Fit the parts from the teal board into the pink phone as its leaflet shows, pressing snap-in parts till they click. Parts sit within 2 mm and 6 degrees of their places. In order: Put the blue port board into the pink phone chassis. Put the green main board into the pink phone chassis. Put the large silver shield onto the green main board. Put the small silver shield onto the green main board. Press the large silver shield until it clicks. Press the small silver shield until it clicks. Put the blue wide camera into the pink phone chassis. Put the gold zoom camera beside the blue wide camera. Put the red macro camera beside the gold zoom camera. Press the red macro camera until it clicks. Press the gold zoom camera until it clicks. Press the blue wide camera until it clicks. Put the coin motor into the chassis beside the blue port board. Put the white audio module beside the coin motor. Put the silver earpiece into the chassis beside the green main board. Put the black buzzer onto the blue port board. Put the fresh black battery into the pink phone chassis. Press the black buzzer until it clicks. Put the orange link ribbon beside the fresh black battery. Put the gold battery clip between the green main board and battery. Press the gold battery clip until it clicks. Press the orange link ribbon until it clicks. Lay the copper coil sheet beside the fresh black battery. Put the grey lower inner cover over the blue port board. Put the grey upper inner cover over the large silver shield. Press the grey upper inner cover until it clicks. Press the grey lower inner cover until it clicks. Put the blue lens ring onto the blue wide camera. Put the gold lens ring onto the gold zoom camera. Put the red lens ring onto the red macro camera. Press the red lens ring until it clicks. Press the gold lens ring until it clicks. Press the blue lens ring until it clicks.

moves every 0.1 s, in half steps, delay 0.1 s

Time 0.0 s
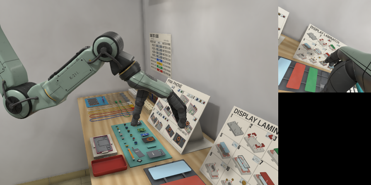C517 R511569412500600500600500499115t519487648i527625649m505626650r484626645e407552426

hold
Rm500498500
Ri497500500m500477498r500488501
Ri495500500m501448482r500451492
Ri493500499m502436455r502430465
Rm502455450r503442438
Rm502481466r503474446
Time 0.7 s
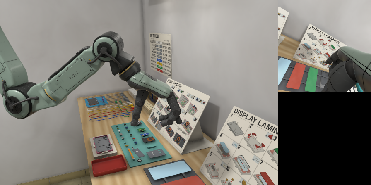C517 R511569412500600500600500499086t519487647i521622649m506562617r484561623e407552426

Rm501496487
Rm500499493r500500492
Ri500501500m500500494
R501500509t500503501i500497500
R499502522t500507501i500493500
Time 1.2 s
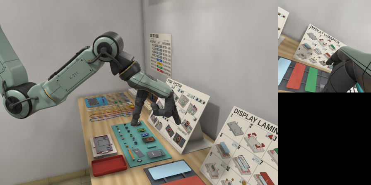C517 R511569412500600500600500499081t520487648i520621650m508553591r486548580e407552426

R498504539500498500500t500510501i500491500
R496504556500496500500t500511500i500491500
R495506570500496500500t500510500i500490500
R494508583500496500500t500510500i500490498
R494508592500494500500t500510500i500489492
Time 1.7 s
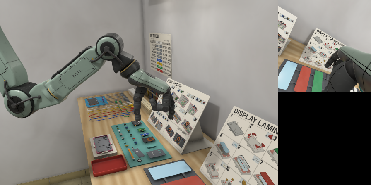C517 R510571427500600500600500501057t520502649i520605650m508553590r486548580e405553430

R495508596502494499500t500510495i501490486
R494510599502494499500t501511488i502491484
R494510599500494500500t501509484i502492489
R493508597500494500500t501507486i501491495
R495508596502494499500t501507491i501490499
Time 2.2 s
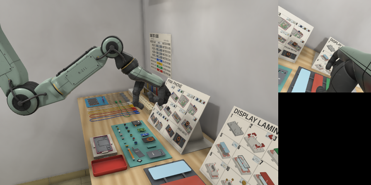C517 R508573454500600499600500507032t521520635i522588631m508553590r486548580e402555439

R496508598502494499500t501509496i501490500
R494508599t500510499i501490500
R493508597502496499500i501494500
R493510597502494499500t501506500i501496500
R496508598502494499500t500507500
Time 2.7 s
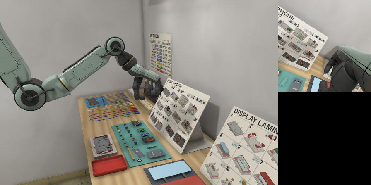C517 R507576481501600500599499511012t522532629i524574631m508552590r486548580e402554447

R496508598501494497500t500504499
R493508597502494499500t501503498i501493497m500500498r500500498
R493508597500494500500t500498500i499499500m500500501r500500499
R495508596500494500500t500501500i499501500m500500501
R495508596502494499500t500502499i500499499m500500501
